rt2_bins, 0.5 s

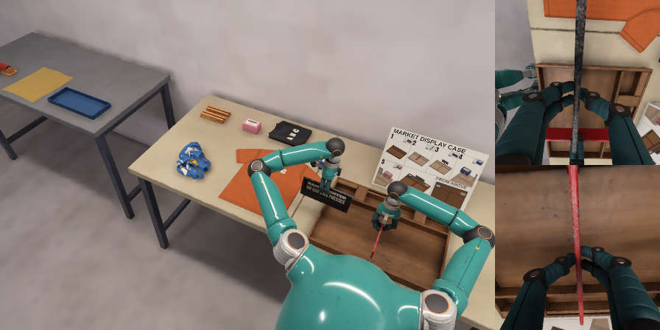R 470 -24 906, 0 0 -100, 0 100 0, 2, tips 0 -9 145, 12 10 146, -12 10 147. L 461 236 1019, 0 0 -100, 100 -1 0, 2, tips 0 8 145, 12 -11 146, -12 -10 146. Base. Camera -577 25 2176, 61 35 -71, 48 -88 -1

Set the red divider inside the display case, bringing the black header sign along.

0 127 128 121 128 128 128 255 128 128 128 128 128 128 128 128 128 128 128 128 128 128 128 255 128 128 128 128 128 128 128 128 128 128 128 128
